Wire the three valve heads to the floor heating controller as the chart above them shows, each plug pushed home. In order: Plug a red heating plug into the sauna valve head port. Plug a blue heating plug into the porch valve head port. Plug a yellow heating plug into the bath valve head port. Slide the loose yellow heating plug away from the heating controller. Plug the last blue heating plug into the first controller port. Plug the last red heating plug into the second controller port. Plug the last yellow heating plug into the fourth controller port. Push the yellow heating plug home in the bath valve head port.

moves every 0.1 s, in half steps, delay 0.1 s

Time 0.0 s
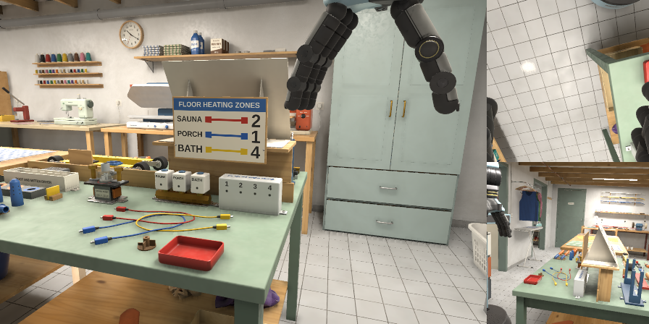C511 R541498351500600500416500555152t500408676i530590678m500590678r470590678e462352317

hold
Ri500503499r500503499
Ri500513494r500513494
Ri500520490r500520490
Ri500528483r500528483
Ri500522485r500522485
Ri500512491r500512491
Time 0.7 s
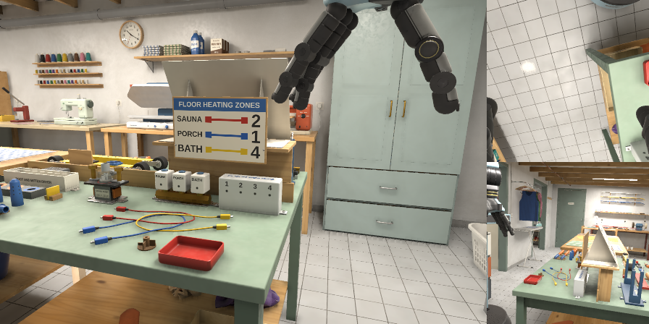C511 R541498351500600500416500555152t500407676i530615665m500590678r470615665e462352317

Ri500506495r500506495
Ri500503497r500503497
hold
R486504501t500504500i500502498m500497500r500502498
R463512503501500498500t500507500m500493500
R445520516t500510500m500490500
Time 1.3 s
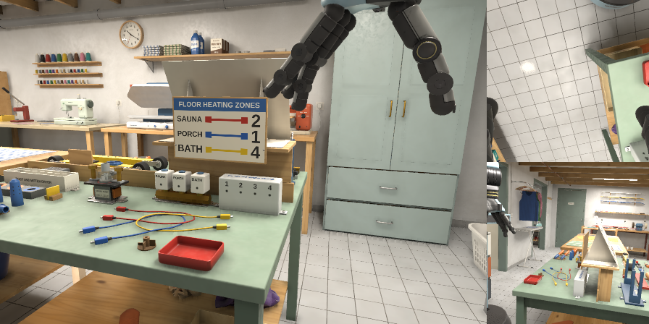C511 R540498351500600500416500555152t500408676i530621660m500589678r470621660e461352317

R438524537501500498500t500510500m500490500
R438528552501500498500t500510499m500490499
R437532557503500500500t500508499m500490499
R437530557503498500500t500507500m500490500
R438530558504494498500t500506500m500489500
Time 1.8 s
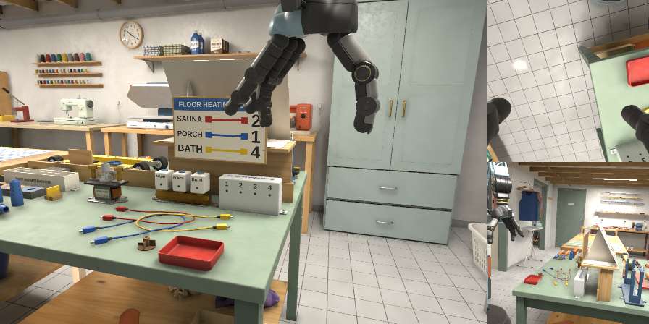C511 R523506362501600502416500555124t500424676i530622660m500571678r470622660e456350321

R440530559503490497500t500507500m500489500
R441530558501486498500t500507500m500488500
R438530558503484500500t500508500m500489500e486508535
R440530559503480500500t500508500m500489500
R440530559503476500500t500509499m500488497
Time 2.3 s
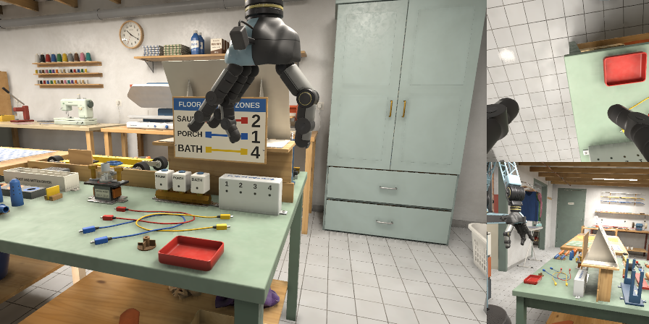C511 R508513377503600504411501545098t500433676i530622660m500555678r470622660e453352330

R440530559503474500500t500509499m500488492
R441530558503472500500t500509500m500488488
R440528559503470500500t500510500m500490485
R440530559503470500500t500510500m500490489
R441530558504470501500t500510496m500490494
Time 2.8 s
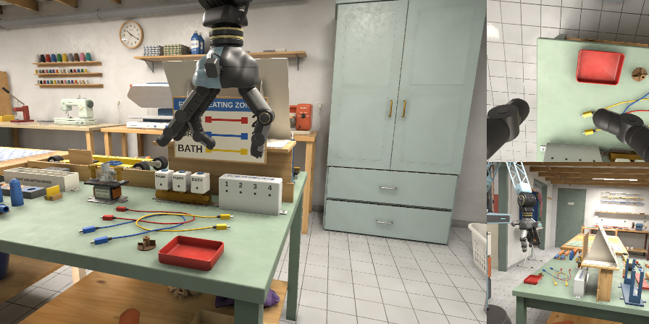C511 R494520390502600506403501524069t500444676i530622660m500537666r470622660e451355338

R441528558504472501500t500510491m500490499
R441528558504472501500t500511486m500495500
R438528558504470501500t500510485m500495500e492522538
R438530558504470501500t500510490m500496500e491524539
R440530556503470500500t500509495e495526537
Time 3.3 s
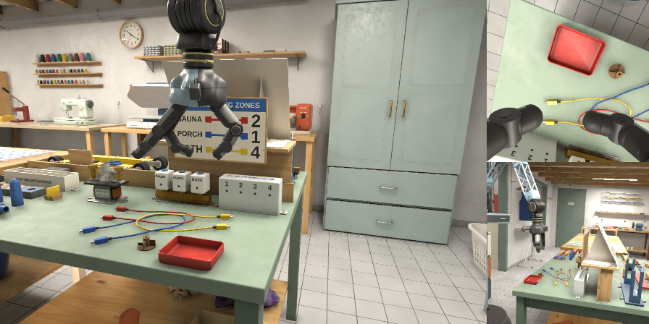C511 R478528406500600509400500498041t500462663i530622660m500525660r470622660e450361347

R441528558503470500500t500507499e497528534
R438528558503470503500t500506501e497528534
R438528558503472503500t500506501
R438528558503470503500t500502500m500497499
R440528556503470503500t500505498i500499500m500491496r500499500
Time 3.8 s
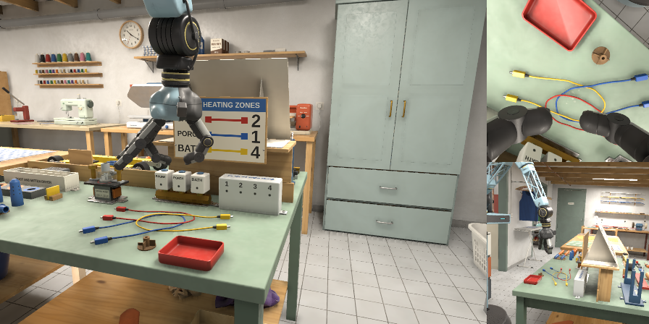C511 R462536421496599510404499472027t500472658i530622660m500522660r470622660e448368357

R438528555503468503500t500502500i500503497m500501500r500503497
R437528554503468503500t500502499i500503497m500498499r500503497
R437526557503466503500t500501501m500505502
R438528555503466503500i500505496r500505496
R437528557503464503500e492542538
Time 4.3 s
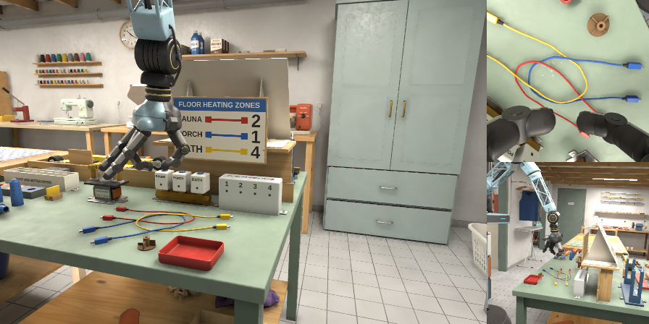C511 R444544437491599510418498442021t500476658i530620661m500520659r470620661e447377366

R435528555503464503500i500505496r500505496e492544538
R434526554503462503500i500502498r500502498e496546536
R435526553502458504500e499550536
R436528551502456504500i500501499r500501499
R435530553502452504500
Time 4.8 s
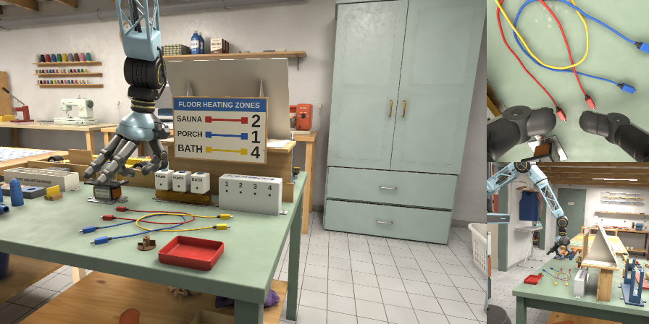C511 R429550449486599507440497420023t500476658i530623659m500522660r470623659e446389376

R435532550502452504500
R435534547502454504500e507572532
R445536538503464503500e515572526
R464536525502478501500e520564517
R483526511e516544508
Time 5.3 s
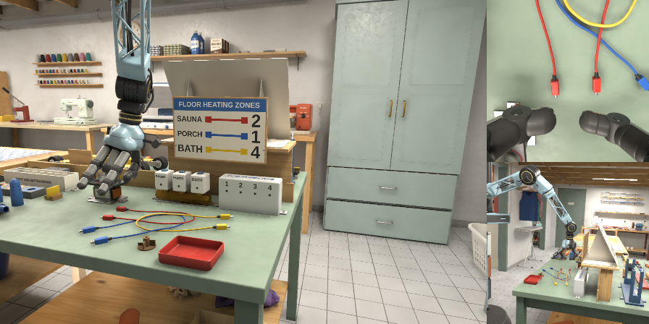C511 R411560462481598500479496402023t500476658i530623658m500522660r470623658e447407385

R492512504502498501500e509518502
hold
hold
hold
hold
R499520504
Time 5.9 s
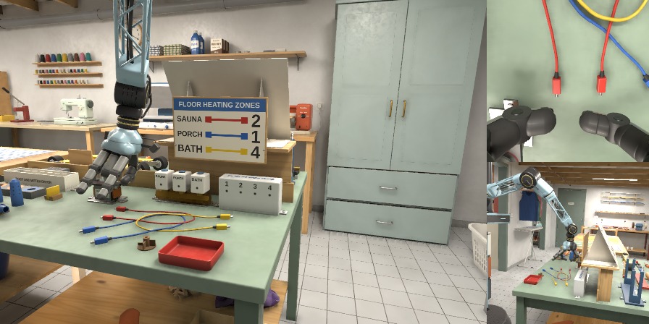C511 R410563463481598500481496402023t500476658i530623658m500522660r470623658e449412386

R498540509500498500500
R496556515500496500500
R496558517500496500500
R495558512
R501558506
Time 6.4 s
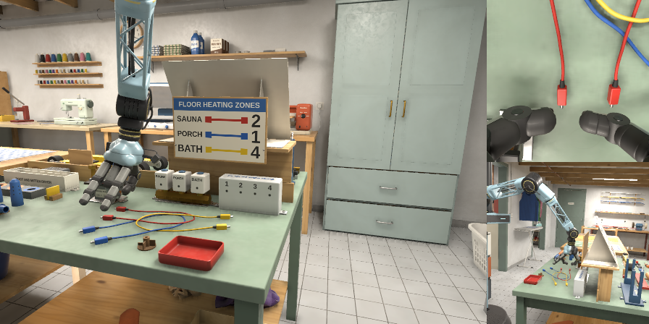C511 R409572466480598499483496402023t500476658i530623658m500522660r470623658e448422389

R502550501
R500540500
R499520502
R498508499i500502498
hold
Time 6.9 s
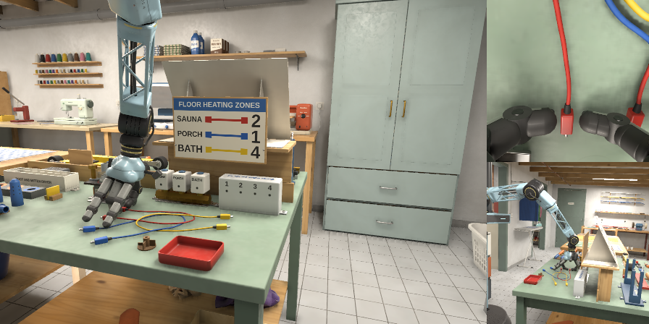C511 R409583467481598499483496401022t500477657i530624657m500522660r470623658e447431392

Ri500501498
Rt500500501i500500499m500499500
Rt500504501m500495500
Ri500501499
Rm500495500
Rt500503500m500495500
Rt500503500m500495500
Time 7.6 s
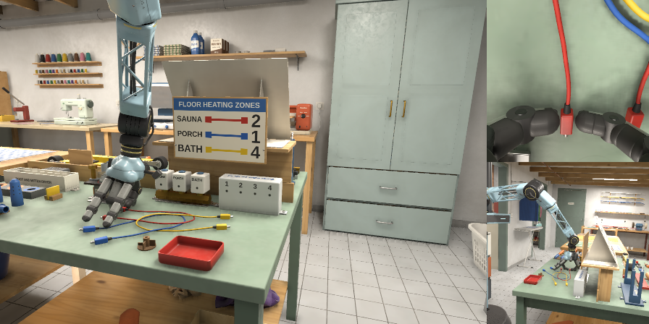C511 R409583467481598499483495402014t500480657i530624658m500517660r470623658e446431392

Rm500495500
Rt500502499m500495497r500501499
Rt500509495i500497502m500484490r500498502
Rt500515491i500494505m500474483r500494505
R498500499t500517490i500490508m500473481r500491507
R498474499i500489509m500473482r500491507
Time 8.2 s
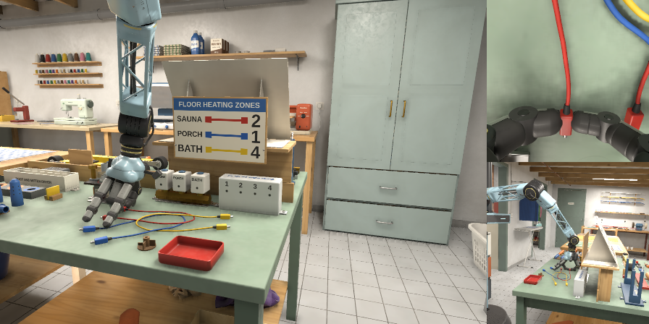C511 R409583466481598498483495402007t500482656i530623659m500512659r470621661e446432392

R503442500506504499500i500489509r500492506
R512414495504524498500t500517491i500493505r500492505
R523406485501548498500t500514492i500496502m500477485r500493505
R531426484487568503500t500511494i500496502m500481489r500493505
R536456485474580512500t500512494i500495503m500480488r500494503
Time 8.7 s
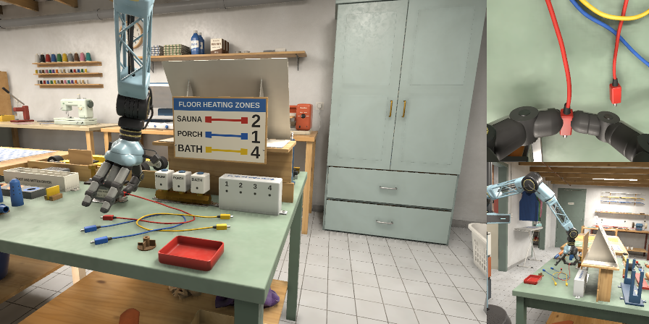C511 R411568465482598502467496406006t500483657i530608670m500512659r470608670e447416388

R538478492467584524500t500514493i500493504m500477486r500500499e537512484
R541486495467586533500t500515491m500475483r500502499e562532476
R541492498472584539500t500517490m500472481r500497501e587546461
R540500502480582546500i500497501r500495503e604558451
R539512509487582549500r500499501
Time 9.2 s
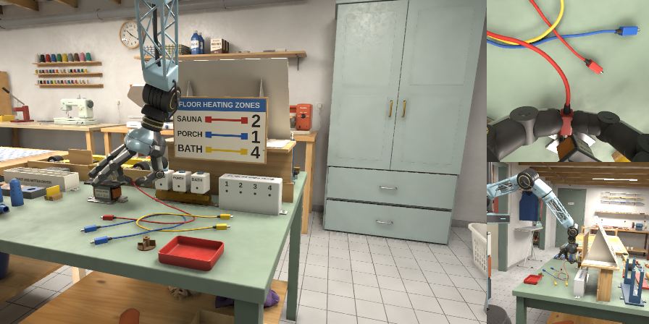C511 R420561463462592498417465456006t500483657i530601674m500512659r470605672e458416382

R537518515496582549500i500498501r500498501
R533528525502578538500i500497501r500500499
R532532537505568525500i500496501r500502498
R524528543505544512500i500497501r500499500
R518520541506522505500r500495502
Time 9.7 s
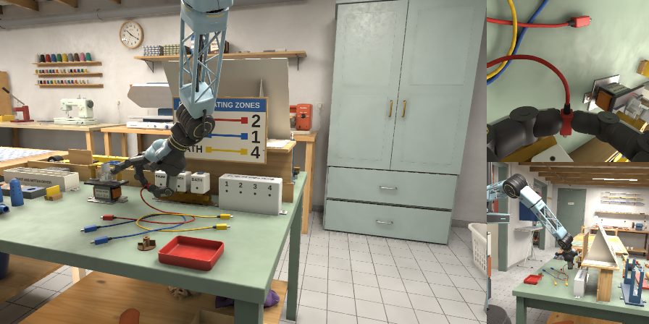C511 R428566469441575530425435516006t500483657i530596676m500512660r470601673e482432367

R508508528
hold
R500500500500500500500t500514492i500498501m500477485r500495502
Rt500511495i500494502m500481489r500492503
Rt500507497m500486493
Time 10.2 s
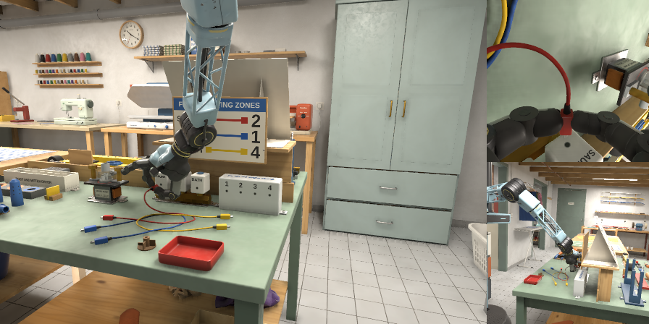C511 R431568475442573537429433521006t500483657i530595676m500512660r470596676e483438367

R499500502i500498501r500498501
R496500507t500508496i500502500r500502500
R494500513
R496502515i500502499m500486492r500502499
R498500514
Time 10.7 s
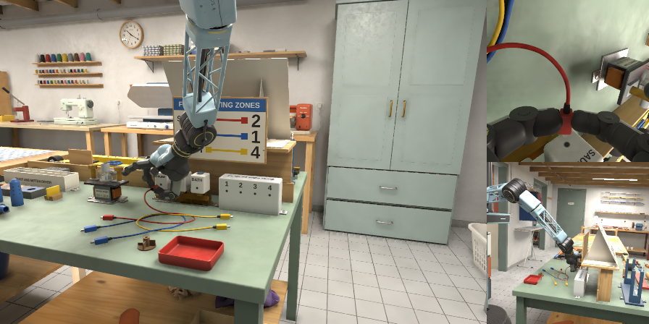C511 R430568476442573537429433521007t500482657i530592677m500513660r470593677e482438368

R501500514
R504500514
R504500514
R505498512
R504500511
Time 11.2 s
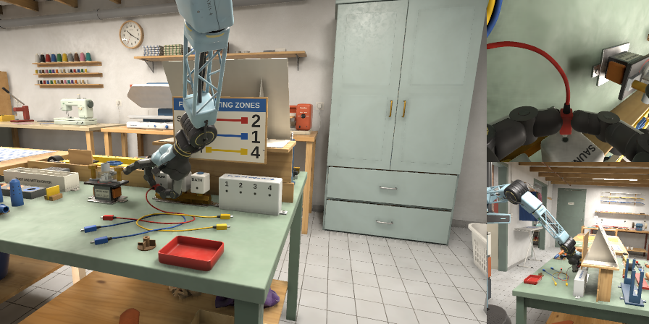C511 R430569479442573537429433521007t500482657i530593677m500513660r470593677e480440370

R503500513
R504500514
R504500517t500510495i500501500m500483490r500501500
R505500519t500511494m500481488
R505500519t500513493m500478486
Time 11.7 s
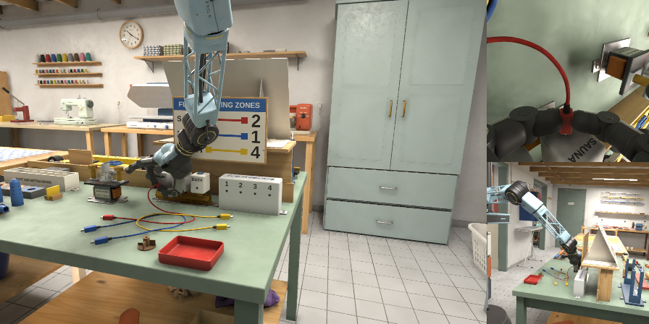C511 R431568482442573537429433521007t500482657i530594677m500513660r470594677e479441371

R506500518t500515492m500476484
Rt500516491m500474482
Rt500517490m500473481
hold
hold
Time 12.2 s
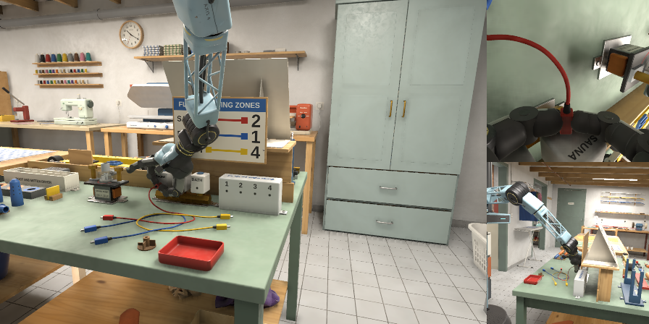C511 R431569483442573537429433521006t500483657i530594677m500512659r470594677e478442372

R501500506
R498500499
R498500499500500500500
hold
hold
R500500500t500509496m500485492
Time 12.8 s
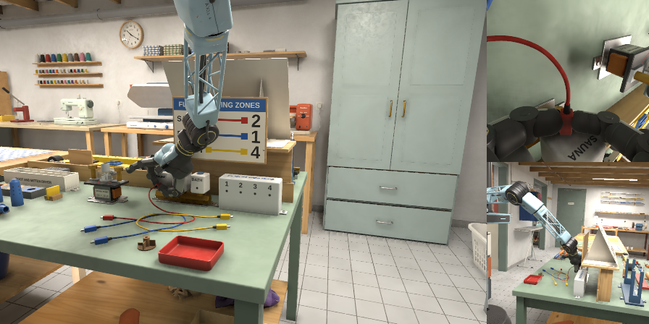C511 R431569483443573537429433521006t500483657i530594677m500512659r470594677e479441371

Rt500500499m500499500
Rt500499500m500500501
Rm500500499
Rt500499499m500500499
Rm500500499
Rt500495500i500502499m500504500r500502499
Rt500495501i500516491m500507500r500516492
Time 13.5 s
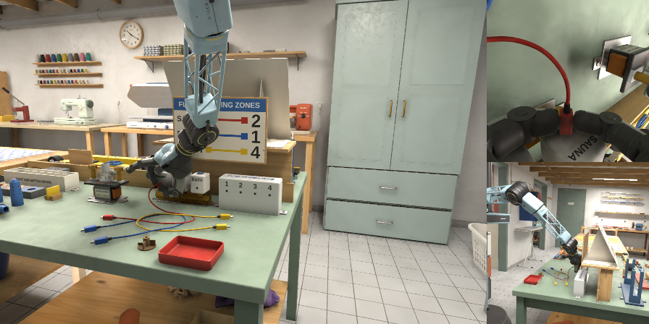C511 R431569483443573537429433521011t500480657i530594677m500515660r470594677e479441371

Ri500523487r500523487
Rt500499501i500523486m500503500r500522486
R506488487t500499500i500514489m500502500r500514489
R518470466t500499500i500508493m500502500r500508493
R522460443499486494500e516440474
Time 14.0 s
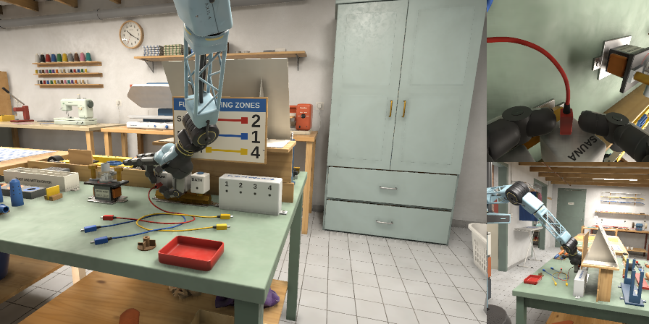C511 R431568482442573537429433521021t500476658i530619662m500521660r470619662e479440371

R515468426500458482500i500504497r500505496
R496486426500434469500m500501500
R486498433502422460500r500505496
R477504434506416455500
R472508430513414456500
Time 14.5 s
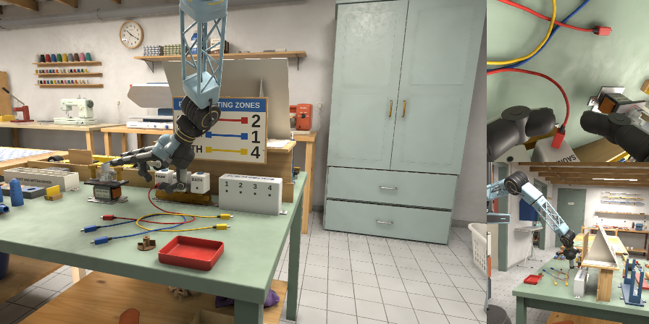C511 R434562465447583517415448489024t500475657i530625657m500523660r470623658e476425370

R467510421520412457500
R467510412526412459500r500502498
R465506408528410466500
R463506404525408476500
R467506402517406486500r500503497e485458490
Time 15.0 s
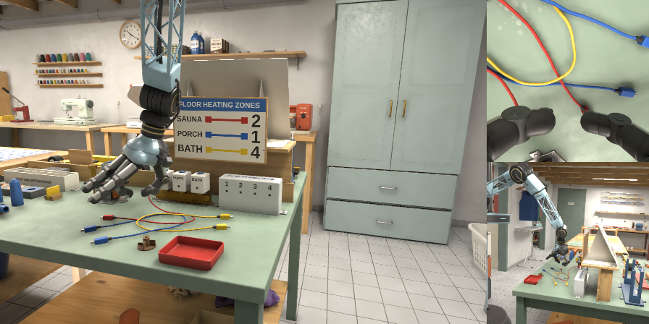C511 R427565444473596505439487422025t500475657i530625657m500523660r470623659e464406374

R470506402508406491500e499478489
R471508410502410494500e519502487
R474512419498418496500e539522481
R483520433497438497500e547538482
R489528454498462499500e539544488
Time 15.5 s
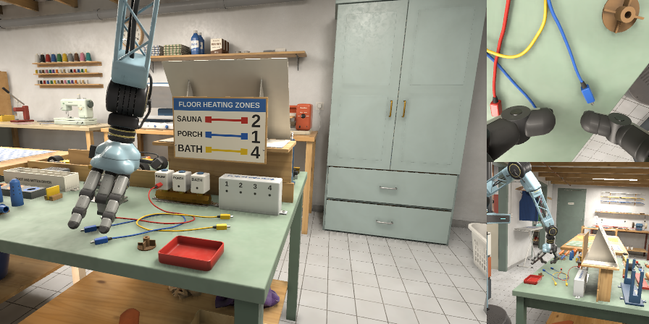C511 R420567422480598496508498400025t500475657i530625657m500523660r470622659e466402370

R492528475500484500500e524536496
Re511518499
hold
hold
R500500500
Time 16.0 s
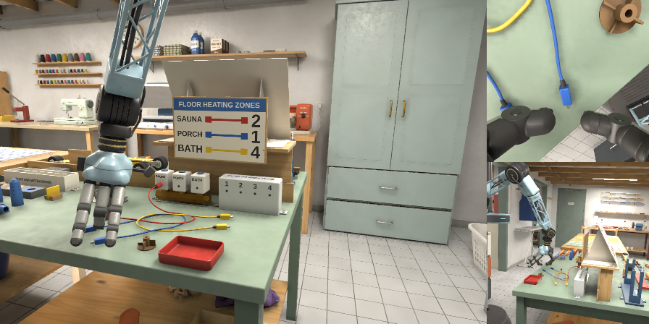C511 R418572414483598491532497405025t500475657i530625657m500523660r470622659e472409369

R500508500e508516499
R502524501498500499500e520536498
R503538503e519546503
R504544501500502500500
R503540500500502500500
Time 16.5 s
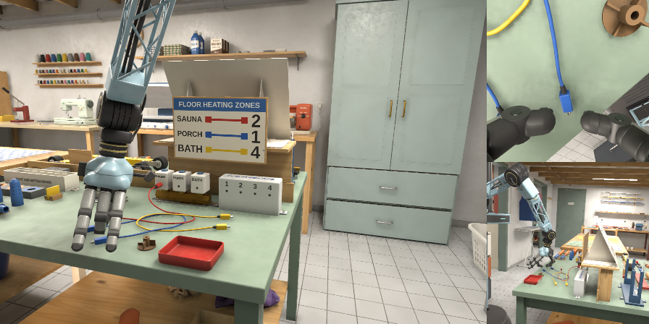C511 R418575414483598491532496405025t500475657i530625657m500523660r470622659e475415369

R500532500
R498522499
R500510500
R500502500
hold
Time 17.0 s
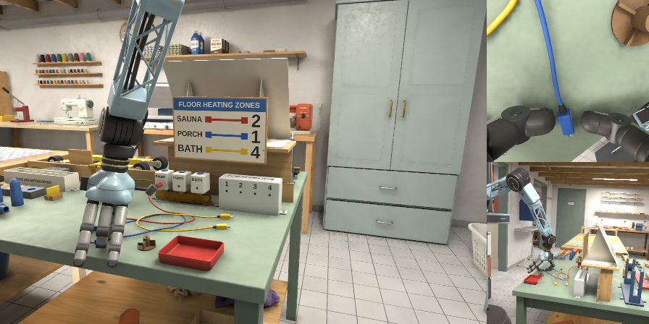C511 R419583414483598490531496405025t500475657i530625657m500523660r470622659e474421371

Rt500499501
Rt500503501m500497500r500502498
Rt500504501m500495500
Rm500495500
Rt500504500m500495500r500503497
Rt500503500m500495500
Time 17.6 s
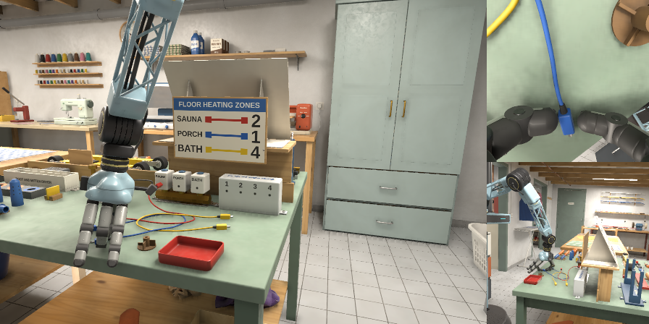C511 R419583414483598491531496405018t500478658i530625657m500519660r470621660e474420371

Rt500503500m500495500
Rt500503500m500495500
Rt500501498m500495497r500503497
Rt500508495i500497503m500485491r500500499
Rt500514491i500493506m500476483r500497503
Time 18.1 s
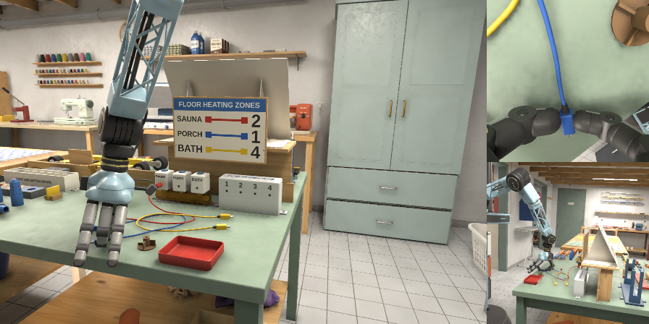C511 R419583414483598491531496405010t500481658i530625657m500515661r470621660e474420371

R502484504t500516490i500491508m500475482r500494505
R504458511500502500500t500516492i500492506m500476484r500493505
R513440532497522500500t500512494i500492506m500480488r500491506
R524442559489554501500t500509496i500490507m500485492r500492506
R533452579481578505500t500508497i500495503m500486493r500492505
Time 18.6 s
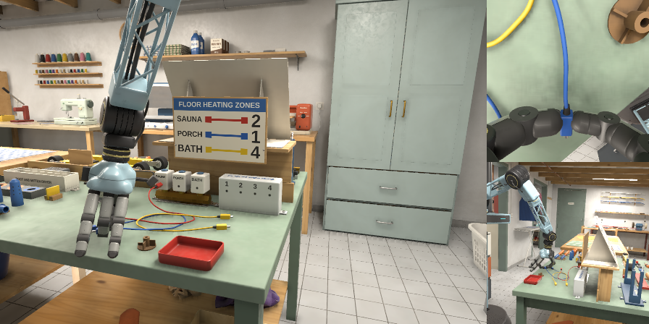C511 R420576417483598491526496403007t500483656i530611668m500513659r470611668e475416369

R533460585474588507500t500510496i500499501m500483491
R537466580471590510500t500512494i500503498m500480488r500497502
R537468580470588514500t500513493m500478486r500498501
R540472577472588521500t500515491m500475483
R542476574474588525500t500516490m500473481r500500499
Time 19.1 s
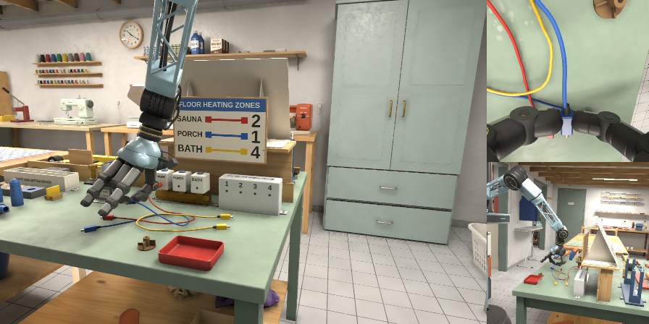C511 R428565437468594487454473415007t500483657i530604673m500513660r470604673e477420368

R543484567478588529500r500499500
R541494563481586531500r500498501
R541504557486586532500r500495502
R536512554491588532500
R533522554499582526500
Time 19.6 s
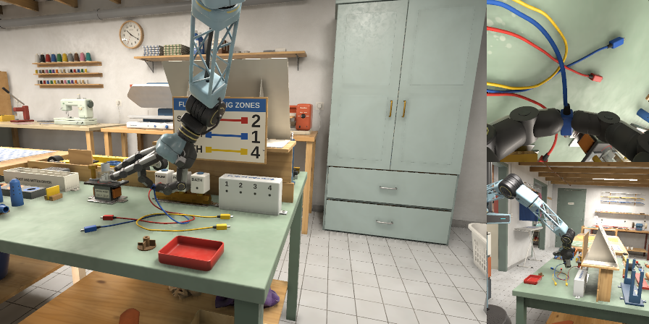C511 R436561454444583501421447470007t500483657i530604673m500513659r470601674e487434362

R532532555502574517500r500497501
R526532556502554510500
R519524549503528503500
R513512534503510500500
R506506515t500515492m500475483r500498501
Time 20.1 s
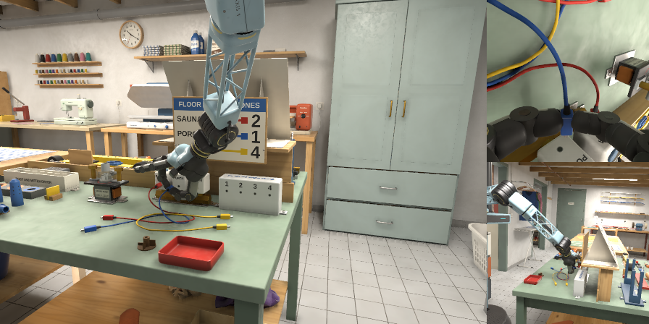C511 R444568471442573536429433520007t500483657i530604673m500513659r470595676e493444356

Rt500512494i500502499m500479487r500496502
Rt500508496i500500499m500484491r500493503
Rt500506497i500501499m500487493r500497502
R500500503r500501500
R502502507i500496502r500503499
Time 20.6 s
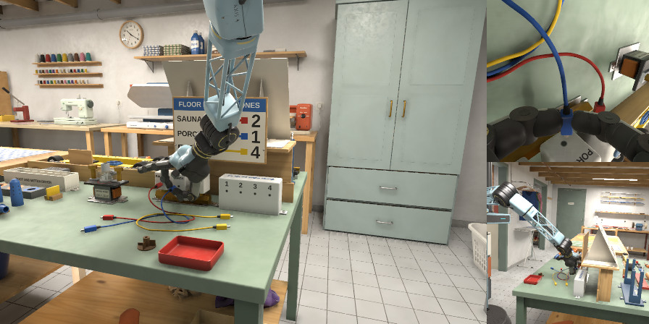C511 R445568473442573538429433521007t500483657i530604673m500513660r470591678e493446357

R504504511i500496502
R504504511
R504500511i500497501r500502499
R504498511
R503500513i500497501
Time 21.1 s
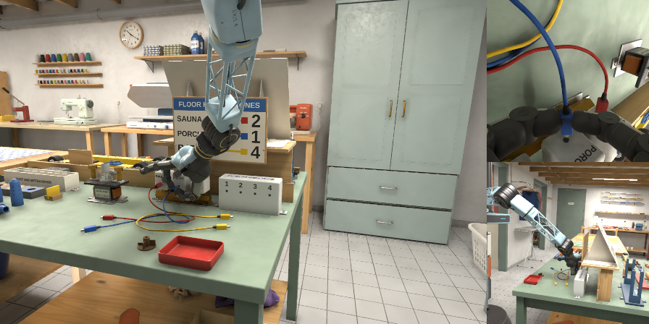C511 R446569475443573538429433520007t500482657i530601674m500513660r470593677e491447358

R503500513i500496502
R504500514
R507500516t500509496i500497501m500484491
R504502517t500511495m500482489
R506500518t500513493m500479487
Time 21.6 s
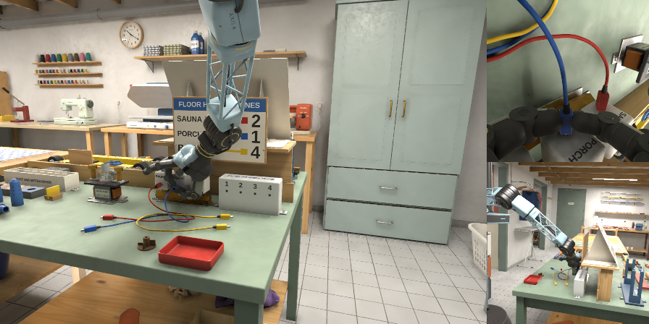C511 R447569478442573537429433520007t500482657i530595676m500513659r470594677e490448360

R506500518t500514492m500477485
Rt500516491m500475483
Rm500473482
R504500511
hold
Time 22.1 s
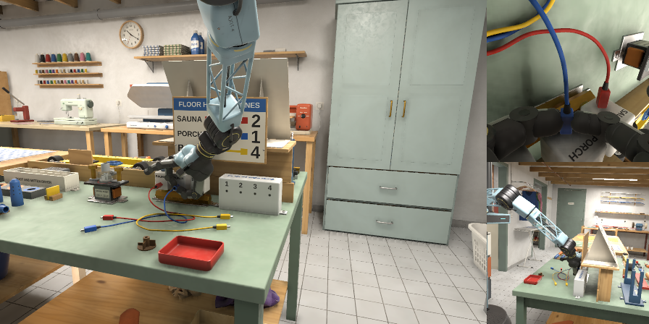C511 R447569479443573538429433520007t500483656i530594676m500513659r470594677e489449361

R502500507
R502500501
R500500497500500500500
hold
hold
Rt500512493m500481488
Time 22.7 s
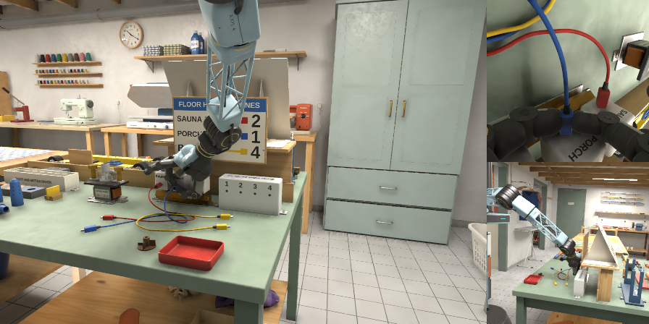C511 R447569479443573538429433520006t500483657i530594676m500512659r470594677e490449360

Rt500504498m500493497
Rt500499500m500499500
Rm500501500
Rt500499500
Rt500499500
Rt500497500m500502500
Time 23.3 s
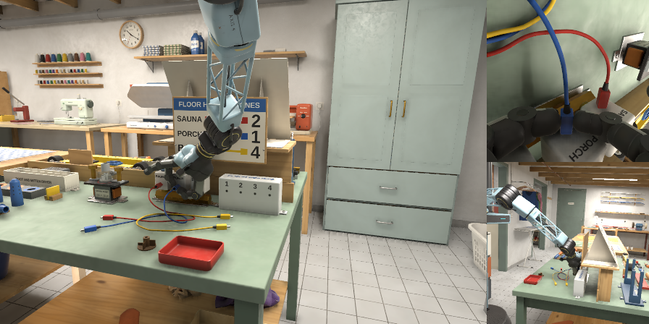C511 R447569478443573538429433520010t500481657i530594676m500515660r470594677e490449360

Rt500495499m500504499
hold
Rt500498500i500507497m500504500r500507497
R503496497t500500501i500518490r500517491
R512482479t500500501i500520489m500503501r500517490
R523466457498500496500i500518488r500516489
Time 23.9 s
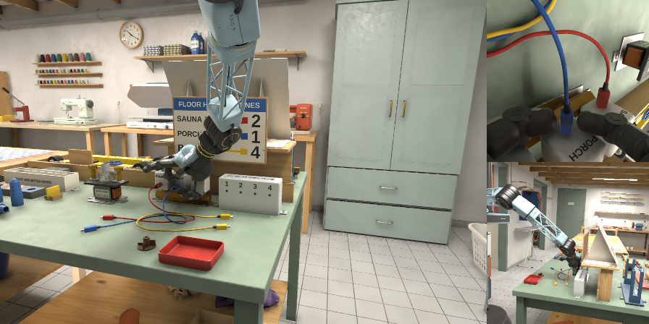C511 R447568478443573538429433520020t500477657i530606671m500520659r470605672e490448360

R536464429490498481500i500513490r500514489e520414464
R540474411483494465500i500509492r500512491e502386476
R543488408478500458500i500506495r500508494e484380492
R542496415474510460500r500504497e464384509
R543500424474518463500i500502499r500501499e443392531
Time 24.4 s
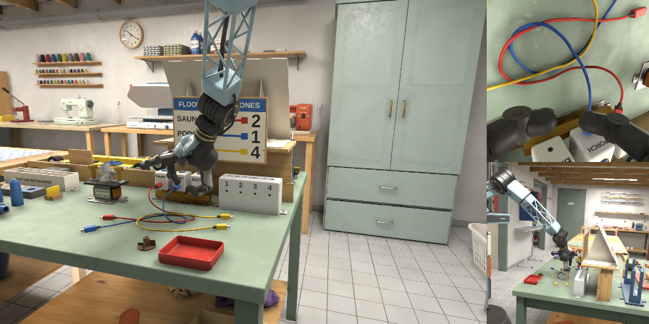C511 R458563458462588529415454527021t500476657i530623658m500521660r470624658e493427353

R537502437474528468500e419394550
R534502447478536474500e398402566
R537502453481548476500e387414570
R551502449484568479500
R559502448487580481500
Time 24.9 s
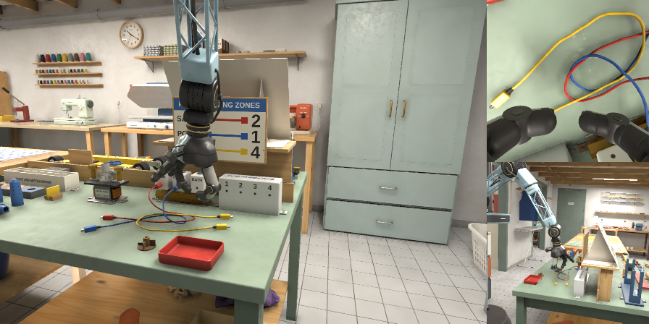C511 R469563443492598519422482560021t500476657i530625657m500521660r470624657e473402364

R556502461493582484500
R547506474496578483500
R543512489497570482500e384506573
R538520498497564479500e389528574
R530530504495546481500
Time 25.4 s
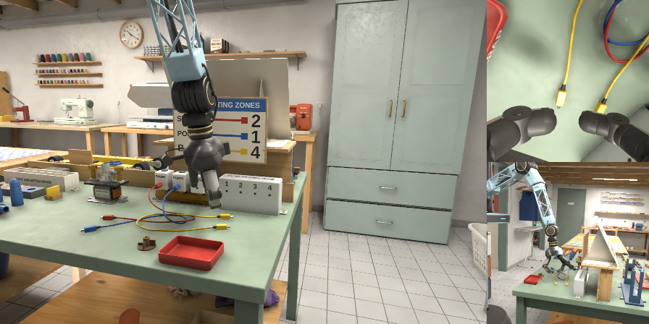C511 R483565435516598512477492597021t500476657i530625657m500521660r470624657e447394379

R519538508496522486500
R508534506
hold
hold
hold
